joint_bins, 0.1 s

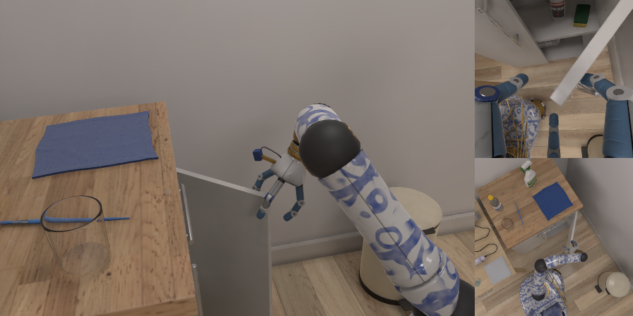R joints 31 38 -69 102 65 85 9, 259 -422 663, 51 7 -86, -51 -78 -36, 92, tips 0 -54 147, 47 27 146, -47 27 147. Torso joints 156. Camera 476 438 1326, -14 -85 -50, -98 20 -5

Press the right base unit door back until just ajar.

117 126 127 130 126 128 134 163 128 128 128 128 128 128 128 128 128 128
